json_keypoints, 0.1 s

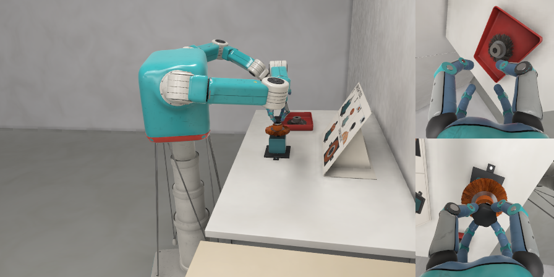R 417 37 166, -1 1 -100, -73 68 1, 34, tips 0 -24 122, 24 0 122, 0 24 122, -24 0 122. L 510 362 166, 65 13 -75, -29 -86 -41, 54, tips 0 34 123, 33 0 123, 0 -34 123, -34 0 123. Base. Camera 145 -1443 709, -2 92 -38, 100 -1 -8
{"right": {"points": [418.5, 36.1, 286.3, 436.9, 18.6, 165.9, 397.3, 55.6, 166.7], "thumb": [0.0, -23.5, 122.3], "index": [23.7, 0.0, 122.4], "middle": [0.0, 24.1, 122.5], "ring": [-24.1, 0.0, 122.2]}, "left": {"points": [431.4, 346.5, 255.1, 498.9, 330.4, 150.5, 520.6, 394.4, 180.9], "thumb": [0.0, 33.8, 122.7], "index": [33.5, 0.0, 122.6], "middle": [0.0, -33.7, 122.8], "ring": [-34.0, 0.0, 122.7]}, "base": [0.0, 0.0, 0.000]}

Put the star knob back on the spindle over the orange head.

{"right": {"points": [419.0, 34.7, 285.1, 424.5, 17.6, 164.8, 411.6, 54.9, 165.4], "thumb": [0.0, 8.2, 100.5], "index": [-19.1, 1.0, 87.7], "middle": [1.0, -19.8, 86.8], "ring": [17.9, 1.0, 89.3]}, "left": {"points": [431.8, 346.2, 255.1, 499.3, 330.1, 150.4, 521.0, 394.2, 180.9], "thumb": [0.0, 33.6, 122.6], "index": [33.5, 0.0, 122.5], "middle": [0.0, -33.8, 122.7], "ring": [-34.2, 0.0, 122.6]}}
